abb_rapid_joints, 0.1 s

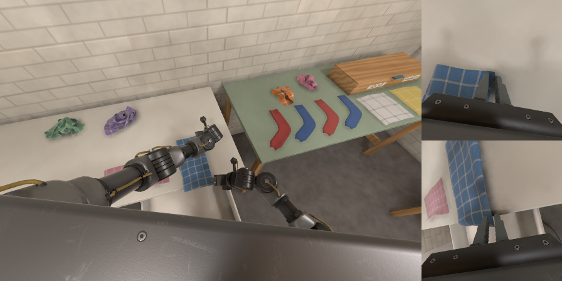R joints 7 12 -39 92 -43 -43 72, 383 13 824, 21 58 -79, 31 -81 -51, 14. L joints 38 -5 -61 41 16 -67 57, 643 116 823, 47 37 -80, 35 -91 -22, 14. Torso joints 914. Base. Head 6 57. Camera 120 6 1597, 54 5 -84, 10 -99 0
T_ROB_R: MoveAbsJ [7.2,12.3,-39.2,92.2,-43.3,-43.5,71.8], vmax, fine, tool0;
T_ROB_R: g_MoveTo 13.9;
T_ROB_L: MoveAbsJ [38.2,-4.5,-61.0,40.9,15.7,-66.8,57.5], vmax, fine, tool0;
T_ROB_L: g_MoveTo 14.4;
Set_torso [914.3];
Set_base [0.0,0.0,0.0];
Set_head [5.7,57.2];

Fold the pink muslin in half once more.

T_ROB_R: MoveAbsJ [7.5,12.7,-41.1,94.1,-40.3,-49.5,70.0], vmax, fine, tool0;
T_ROB_L: MoveAbsJ [37.0,-4.1,-60.9,42.5,17.3,-63.1,59.0], vmax, fine, tool0;
Set_head [5.8,57.3];
